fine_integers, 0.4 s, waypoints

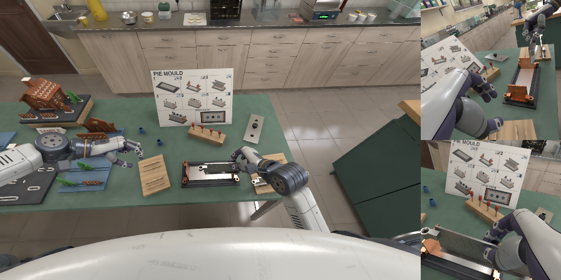R 388 -101 178, 9 52 -85, 100 -2 9, 0, tips 16 41 123, 23 55 125, 6 55 124, -10 43 56, -22 42 51. L 413 261 199, -14 -45 -88, -60 75 -28, 33, tips 15 -23 124, 24 -71 125, 6 -71 125, -10 -40 66, -21 -39 60. Base. Head -3 55. Camera 122 -4 725, 57 -3 -82, -5 -100 0
38780,-10096,17800,-19450,-19441,-6341,0,1638,4087,12264,2296,5501,12473,638,5494,12383,-1009,4337,5575,-2190,4207,5101,41276,26131,19869,8571,-26756,5701,3283,1450,-2280,12435,2373,-7061,12544,649,-7063,12524,-976,-4008,6595,-2143,-3916,5965,0,0,0,-510,9611

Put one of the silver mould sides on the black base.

36114,-2839,14112,-19439,-19414,-6393,29,1812,5499,11703,2164,4787,12199,560,4919,12094,-1001,4299,5567,-2126,4111,5162,41258,26134,19866,8577,-26786,5685,3296,1448,-2289,12436,2420,-7072,12506,646,-7115,12521,-978,-4016,6515,-2109,-3925,5908,-5,-51,0,-521,9607
